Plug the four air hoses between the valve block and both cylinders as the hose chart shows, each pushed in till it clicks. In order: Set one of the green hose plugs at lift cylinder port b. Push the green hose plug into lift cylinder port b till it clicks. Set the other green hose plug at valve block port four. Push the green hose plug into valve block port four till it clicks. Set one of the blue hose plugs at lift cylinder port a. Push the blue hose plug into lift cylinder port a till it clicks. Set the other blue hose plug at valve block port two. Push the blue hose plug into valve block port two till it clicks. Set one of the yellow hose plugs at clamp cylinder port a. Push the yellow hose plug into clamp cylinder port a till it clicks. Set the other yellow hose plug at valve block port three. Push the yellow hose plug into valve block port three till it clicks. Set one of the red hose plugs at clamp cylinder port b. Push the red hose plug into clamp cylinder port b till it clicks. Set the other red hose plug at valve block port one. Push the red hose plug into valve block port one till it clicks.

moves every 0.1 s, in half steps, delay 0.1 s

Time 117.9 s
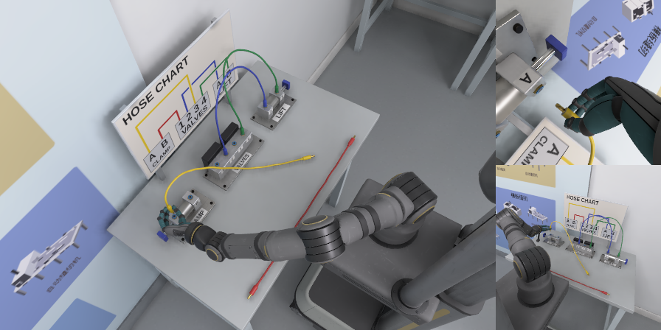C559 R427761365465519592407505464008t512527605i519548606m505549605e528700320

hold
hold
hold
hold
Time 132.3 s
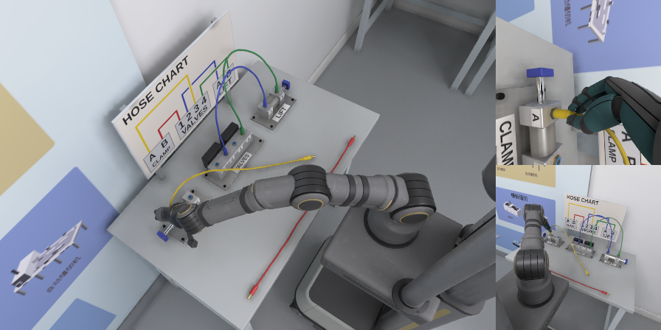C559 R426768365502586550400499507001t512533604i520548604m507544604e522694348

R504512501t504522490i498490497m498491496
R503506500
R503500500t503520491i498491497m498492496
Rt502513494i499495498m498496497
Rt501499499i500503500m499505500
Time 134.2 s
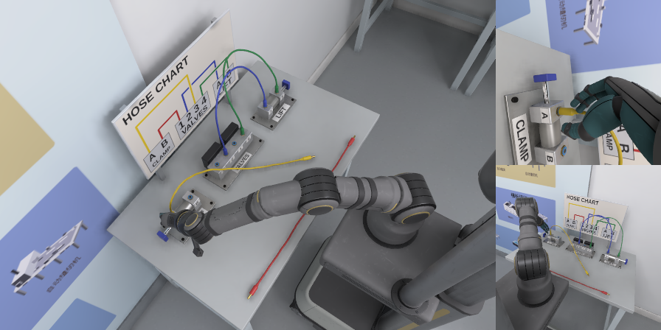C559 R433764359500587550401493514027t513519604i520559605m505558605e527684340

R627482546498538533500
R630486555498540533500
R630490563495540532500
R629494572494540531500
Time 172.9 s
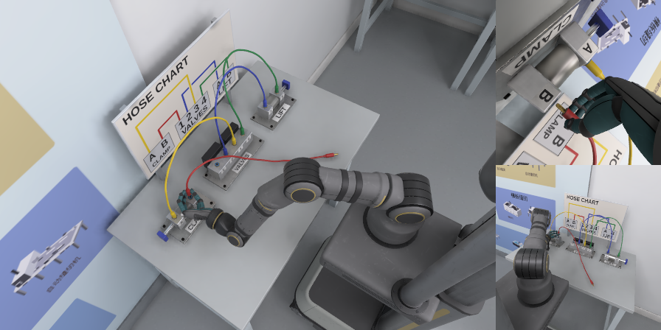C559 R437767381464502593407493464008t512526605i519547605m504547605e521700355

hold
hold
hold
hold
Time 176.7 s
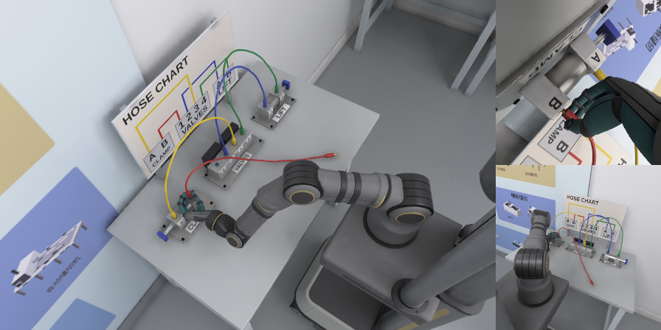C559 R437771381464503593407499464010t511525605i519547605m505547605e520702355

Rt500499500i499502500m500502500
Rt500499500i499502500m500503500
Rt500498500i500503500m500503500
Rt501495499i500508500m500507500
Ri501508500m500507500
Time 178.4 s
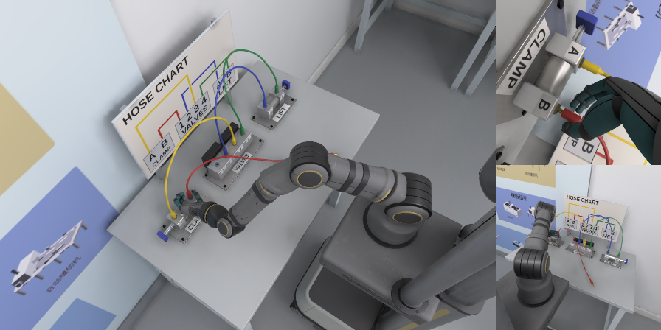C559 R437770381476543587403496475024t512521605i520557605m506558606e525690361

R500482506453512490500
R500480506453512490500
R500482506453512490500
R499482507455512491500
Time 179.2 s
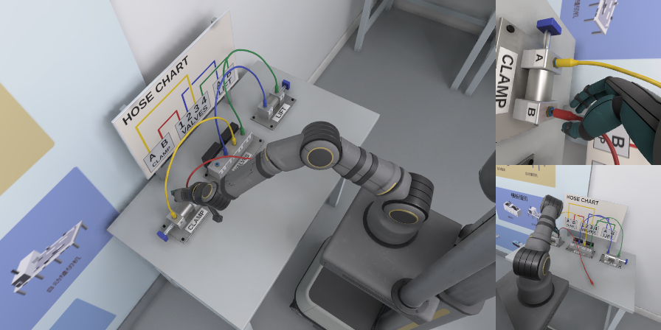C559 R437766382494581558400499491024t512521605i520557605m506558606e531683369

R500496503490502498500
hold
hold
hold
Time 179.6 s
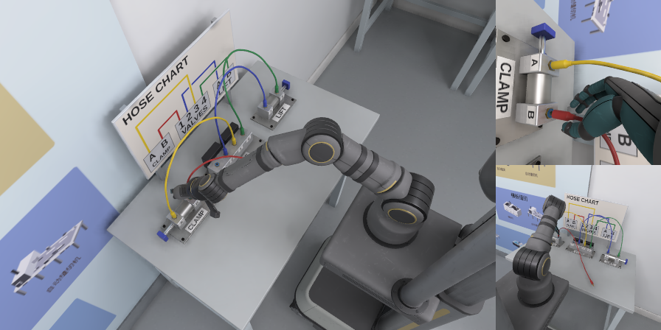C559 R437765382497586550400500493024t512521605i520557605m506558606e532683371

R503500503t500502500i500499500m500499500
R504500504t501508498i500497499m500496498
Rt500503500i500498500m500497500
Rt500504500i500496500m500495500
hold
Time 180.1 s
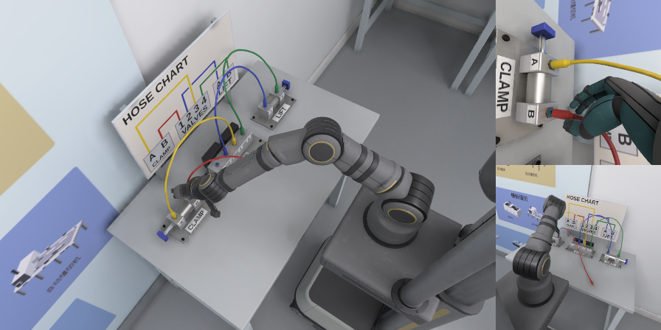C559 R437765382497586550400500493017t513525604i520555605m506555605e532682371

Rt500503500i500496500m500495500
Rt500504500i500495500m500495500
Rm500495500
Rt500504500i500495500m500495500
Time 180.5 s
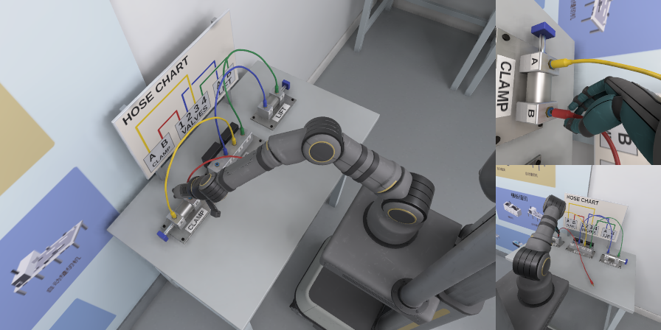C559 R437765382497586550400500493009t513528604i520550605m506549605e532682371

Rt500504500i500499500m500495500
Rt500502499i500498499m500499499
Rt501512496i499493498m499495497
Rt502522490i498487495m499490494
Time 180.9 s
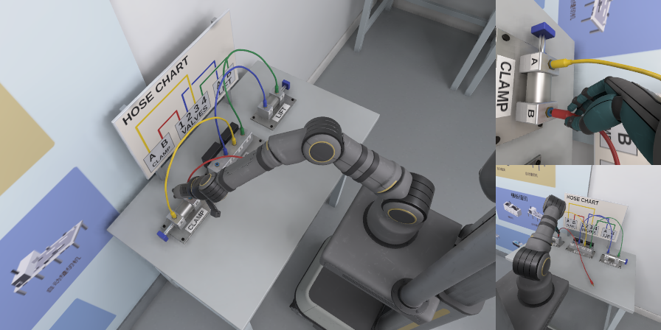C559 R437765382497586550400500493004t513530604i520549605m506545605e532682371

R501500501t502519492i498489496
R501504501t502518493m499492496
R501510501
R501514501t502519492i497490496m498491496
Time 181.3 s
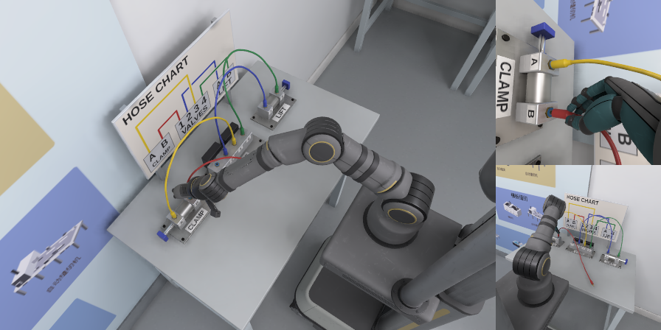C559 R437765382496586550400500493002t513531604i521547605m506544605e532682371

R501518501t502522491i497488496m498490495
R501522501t503524489i497487495m498489494
R503526503t504525488i497486494
R503528503m500489494
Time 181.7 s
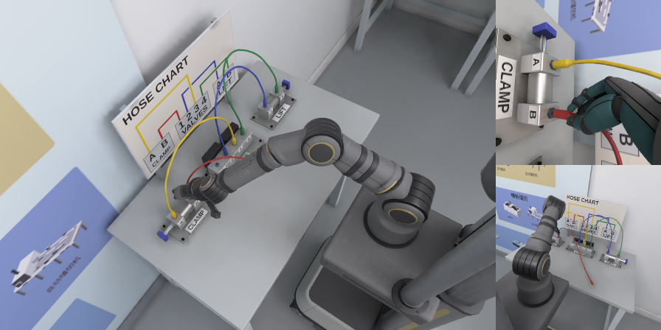C559 R437766382496586550400499493001t512532604i520548606m506543604e531683371

R503530503t504525488
R501528504
hold
R503524506
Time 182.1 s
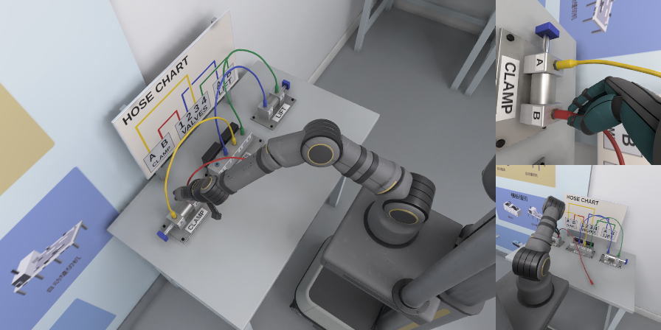C559 R437768382496586550400499493000t510533603i519548606m503542604e531684371

hold
hold
hold
R501516504t506523490m501491495
R501508504t506522491i498486495
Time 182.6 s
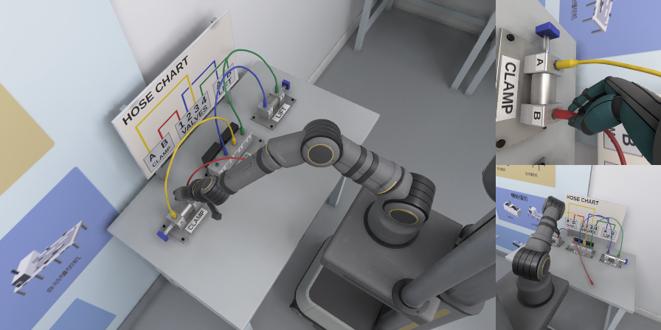C559 R437768382495586550400499493000t509533603i519549606m503542604e531684371

R501502504
R501498504t506520491i499487495m501492495
R501498504t504513495i499492497m502497497
Rt502498499i500502499m502507500
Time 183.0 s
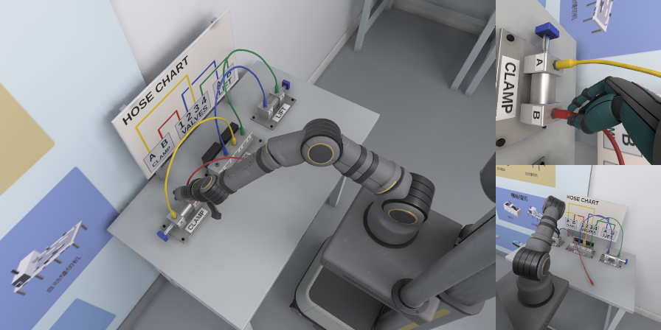C559 R438767382496586550400500493000t512533604i521549606m503541603e531683371

Rt501488501i500508500m501515502
Rt501486501i500509499m501517501
Rt500487501i500508499m501514501
Rt500494500i500504499m501506500
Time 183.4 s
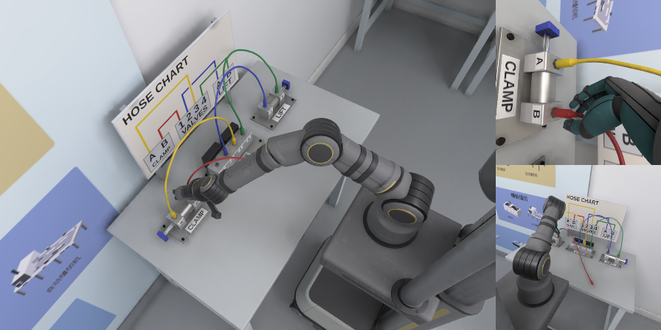C559 R438768382497586550400500493024t513521604i520558605m505558605e531683371

R501498501t500499500i500501500
Rm500499500
hold
Ri500499500
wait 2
R514490480499506501500
R531480461497512503500
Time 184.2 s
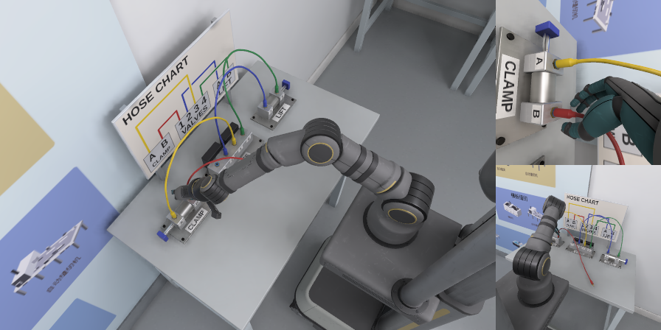C559 R438767382497586550400500493026t513520604i520559605m505559605e531683371

R561472460494522506500
R586470477491532506500e544438488
R607474507489540508500
R619478529489546508500
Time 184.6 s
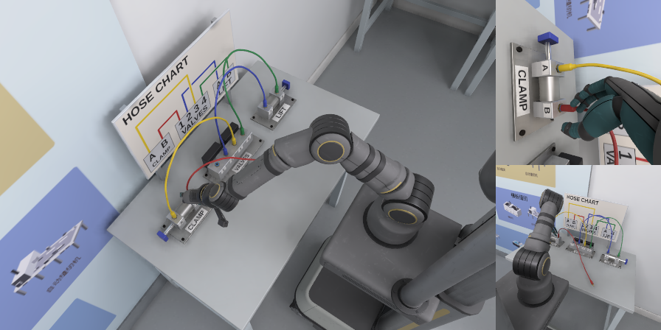C559 R448763376500588548400497505026t513520604i520559605m505559605e535676368

R624482546489548508500
R627486555489550508500
R628490562487550507500
R627494566486552508500
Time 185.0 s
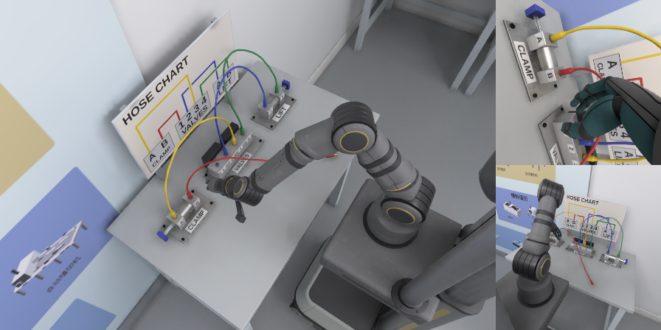C559 R467761383506591541405493531026t513520604i520559605m505559605e545666367

R627498572486552508500
R624502575489550508500
R624506578489550508500
R624508580489550508500
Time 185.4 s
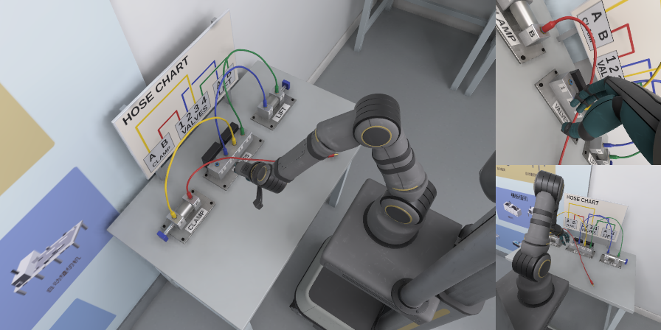C559 R490760396512595530420491559026t513520604i520559605m505559605e558658366

R625508582489550508500
R625510582489550508500
R627514580489548508500
R627518578489548508500
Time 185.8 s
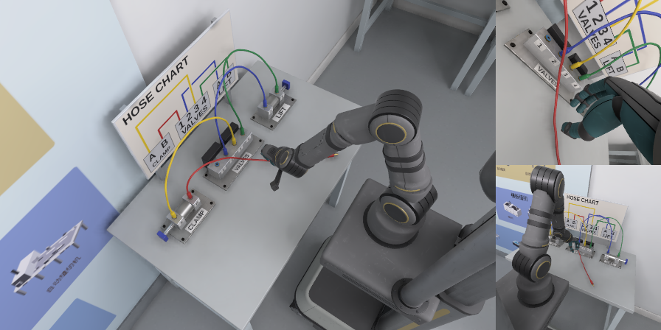C559 R510762409514597520440492580026t513520604i520559605m505559605e565655365

R627526575489546508500
R624532572489544508500
R624538569490540507500
R622542565491538506500
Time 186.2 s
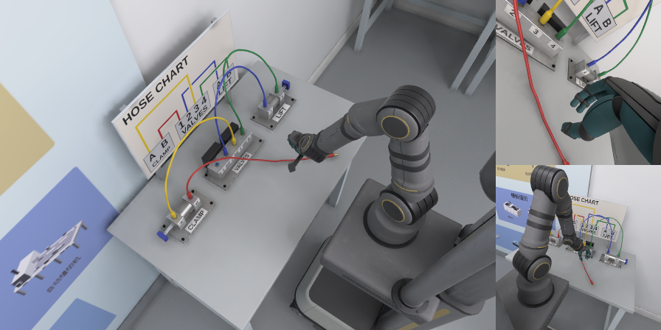C559 R528766419513599511459495591026t513520604i520559605m505559605e569654367

R617542556491534506500
R607538546493530504500e521512547
R592532536494524506500
R572526528496520504500
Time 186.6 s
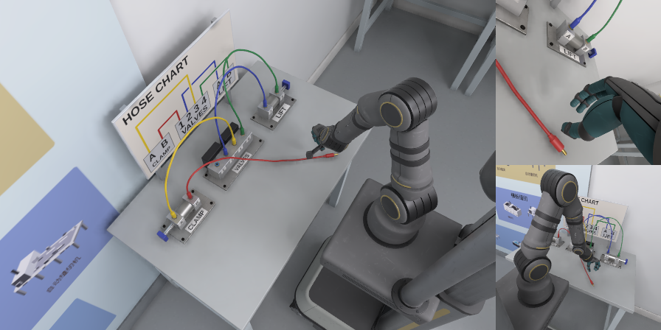C559 R548773429511599503479499598026t513520604i520559605m505559605e572656375

R545516517
R523508509
hold
hold
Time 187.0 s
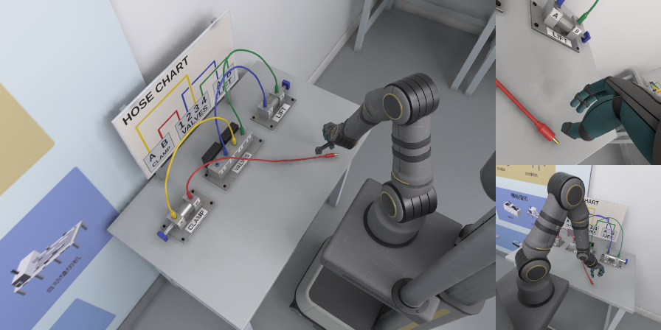C559 R553775431510600502484500599026t513520604i520559605m505559605e574657378

R500500503
hold
R499508499500502500500
R499520493
R499534490
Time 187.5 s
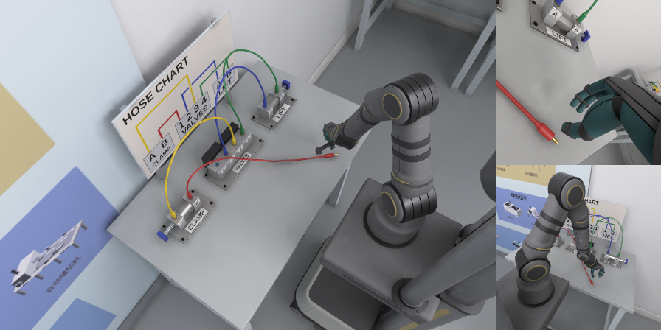C559 R554776431510599502484500599026t513520604i520559605m505559605e574657378

R500546486499502499500
R502548484
R503548483500502500500
R504542484500502500500
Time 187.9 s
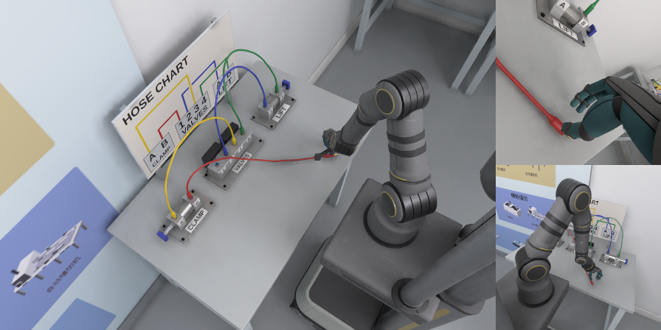C559 R554783428511599501485500599026t513520604i520559605m505559605e572661384

R504536487
R503526492
R501516496
hold
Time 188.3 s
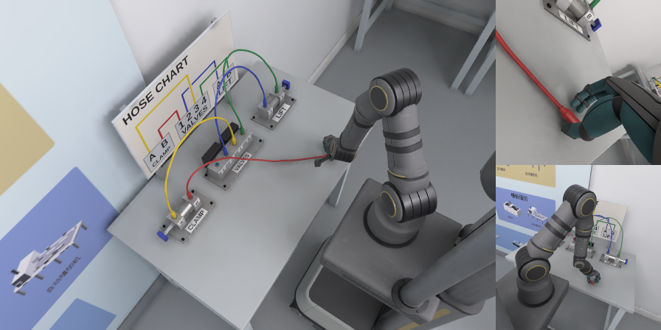C559 R554788427510599502486500599026t513520604i520559605m505559605e571665389

Rt500504500i500497500m500496500
hold
Rm500495500
Rt500505500i500496500m500495500
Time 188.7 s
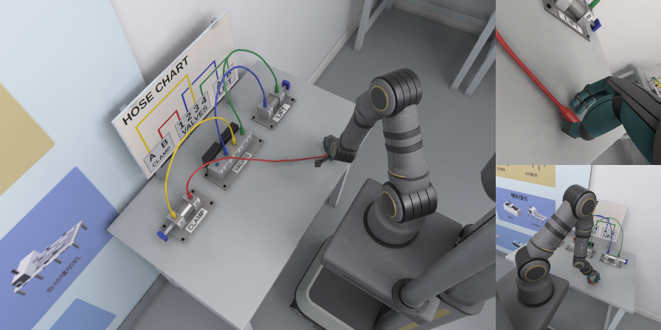C559 R554788426510599502486500599024t513521605i520559605m505556605e571665389

hold
Rt500506500i500496500m500495500
Ri500495500m500495500
Rt500507499m500495500
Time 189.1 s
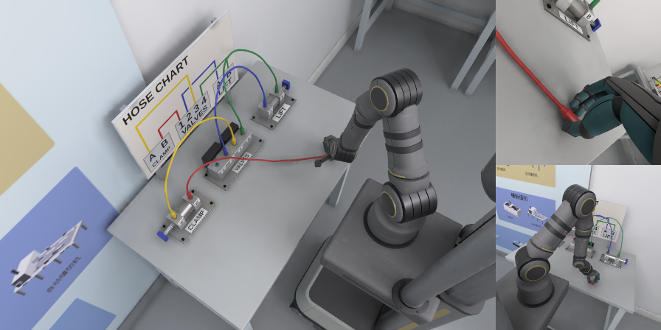C559 R554788426510600501486500599019t513522605i520557605m505550605e571665389

Rt500508499i500495500m500495500
Rt500504499i500495500m500497500
Rt500502500i500495500m500500499
Ri499494499m500500499
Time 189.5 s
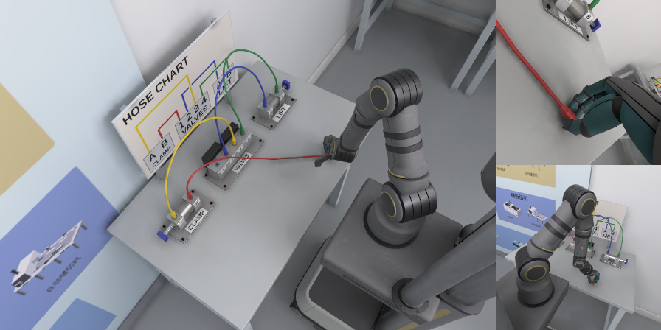C559 R554788427510600502486499599013t512524605i521554606m505547606e571665389

Ri499493499
hold
Ri500497500
Rt501510497i499498499m500495498
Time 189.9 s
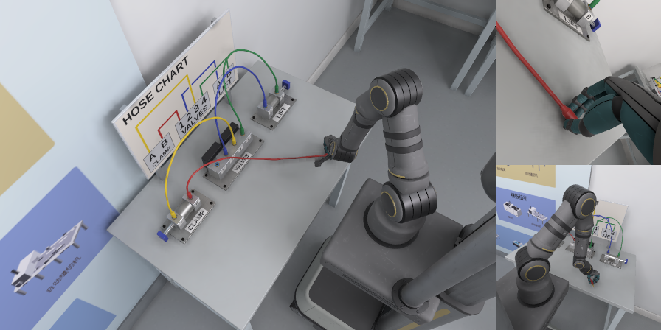C559 R554788427510600502486500599011t512525605i520549605m505549606e571665389

Rt502519494i499494497m499492496
Rt503525490i498491496m499489494
Rt503523491i498490496
hold
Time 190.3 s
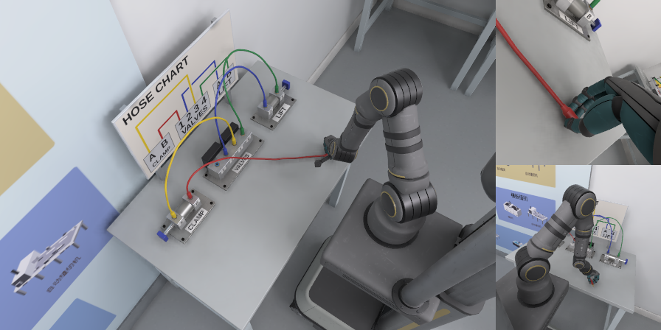C559 R554788426510599502486500599008t512527604i520549605m505548605e571665389

hold
R496490510499502507500
R491470523498506516500
R483450537500510528500
R477438539500512534500
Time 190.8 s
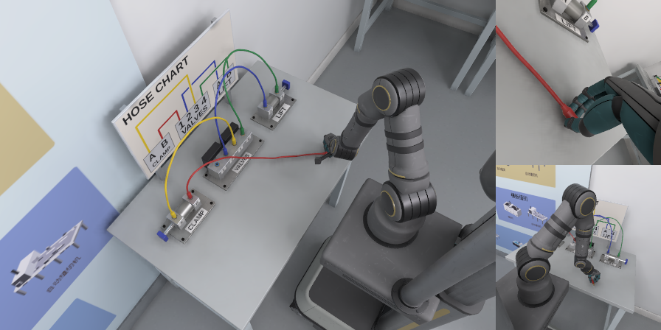C559 R553786428505600501488500599008t512528604i519549605m506548605e572664388

R474438539501514541500
R471444536501514544500
R471452534501516547500
R471458534501516547500
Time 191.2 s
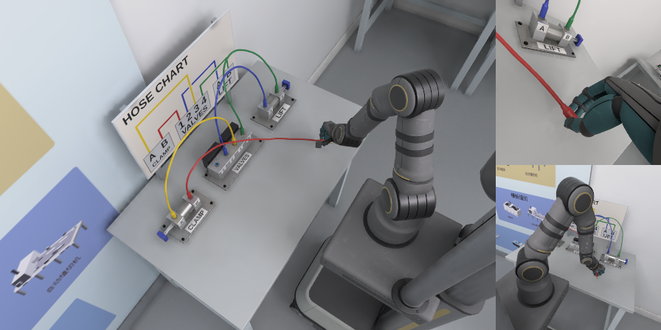C559 R548776434483598501496498600008t512528604i519549605m506548605e579659383

R470462532501516547500
R467464532501514547500
R466466531501514547500e555516516
R463468531504516547500
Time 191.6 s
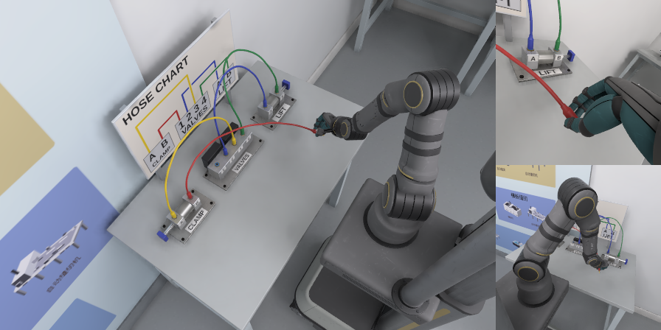C559 R542770439458591504505498600008t512528604i519549605m506548605e586659384

R460468528504518547500
R452468525504518547500
R442470521505520545500
R432472516508520545500
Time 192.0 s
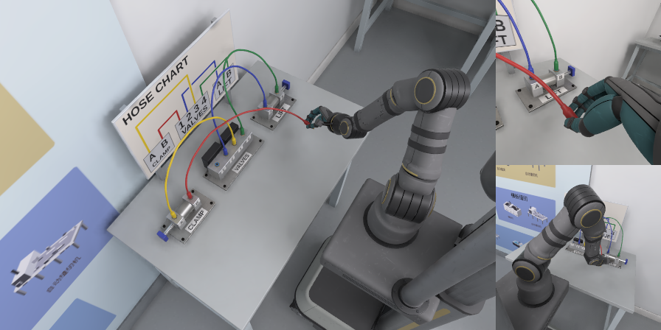C559 R535764444437577510516500599008t512528604i519549605m506548605e593662387

R422474512509522544500
R414476509509524541500
R407478505509524541500
R400480498510524541500t501521492i499491497
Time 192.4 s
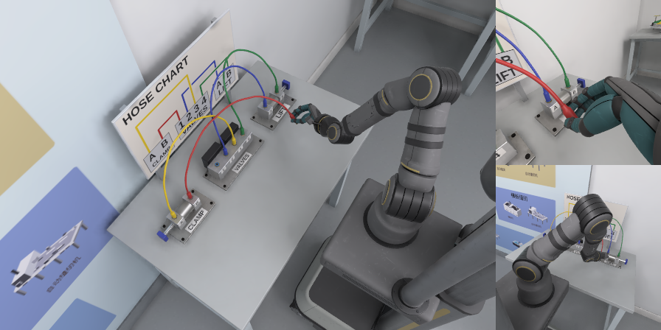C559 R522759446422559522528500596008t512528604i519549605m506548605e593667393

R390484482510522538500e446562559
R380486466510520533500e430566554
R377492446508516526500
R379496431507512518500
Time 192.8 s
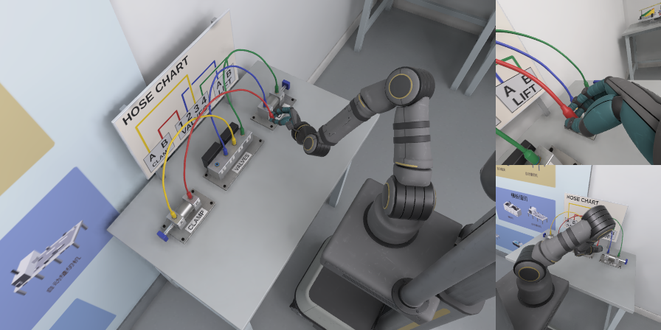C559 R503756443415540534539503592008t512527604i520549605m506548605e585676402

R383500421504508513500
R388504417504506510500
R391510414504504510500
R393514414507502510500e398564491
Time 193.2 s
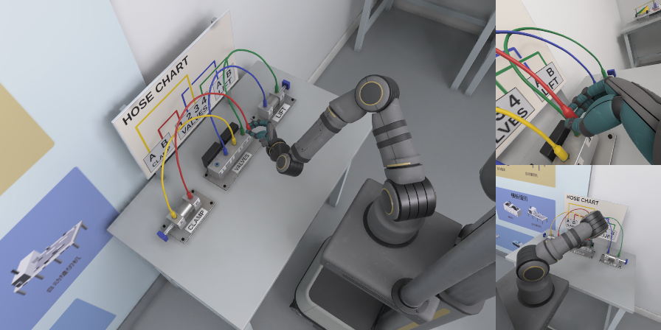C559 R484755431414533540543503590008t512528604i520549605m506548605e569686406

R403518418508500511500e404570485
R416520426510500513500
R433520440508500511500
R447518451507500510500
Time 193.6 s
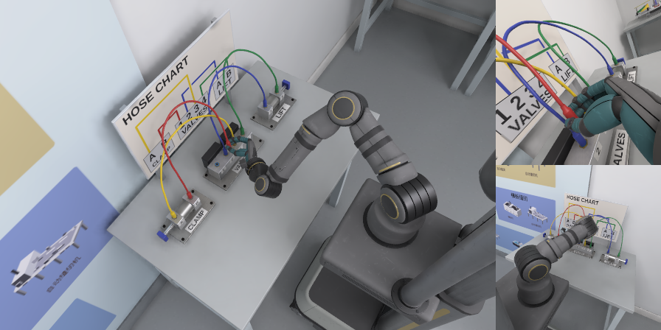C559 R468758417413524542544502590008t512528604i520549605m506548605e549699403

R466512469504500507500
hold
hold
hold
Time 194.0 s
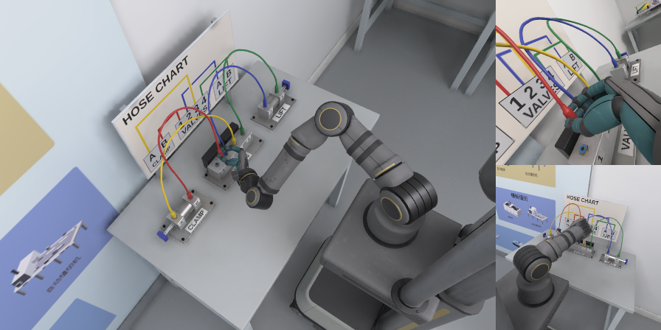C559 R463760413412521543544502590008t512528604i520549605m506548605e545702400

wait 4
R493510499503500503500
R486520497508500506500
R479528496511500509500
R479532496511500509500
